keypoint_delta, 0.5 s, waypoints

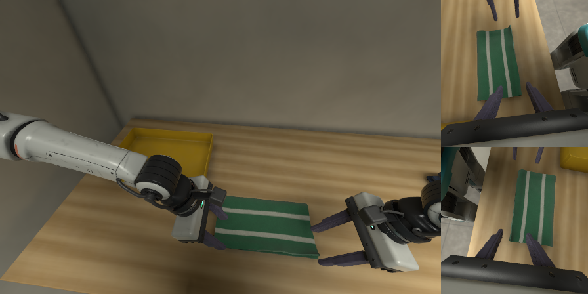R 254 479 135, -33 94 7, 12 -3 99, 64. L 2 479 169, 41 91 -1, -11 3 -99, 64. Base. Head 6 45. Camera 1373, 0 70 71, 100 0 0

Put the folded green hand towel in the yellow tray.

R502560502495502524492489514 L505556495496507525496493515 B500500500
